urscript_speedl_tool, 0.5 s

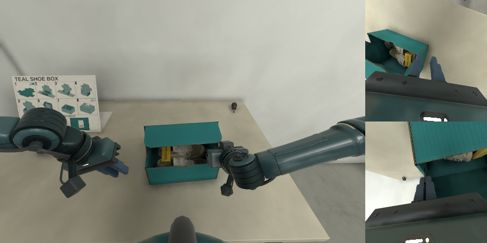R 124 414 352, -7 60 80, -100 1 -10, 2. L -175 366 234, 33 92 20, -93 35 -7, 22. Base. Head 0 39. Camera 561, 0 63 78, 100 0 0

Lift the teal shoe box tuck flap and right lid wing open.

speedl(in_tool([-0.064, 0.009, -0.019, 0.02, 0.43, 0.09]), a=5) # right
rq_move(254) # right
speedl(in_tool([0.000, 0.000, 0.000, 0.00, 0.00, 0.00]), a=5) # left
rq_move(204) # left
set_base([0.000, 0.000, 0.000])
set_head([0.00, 0.00])
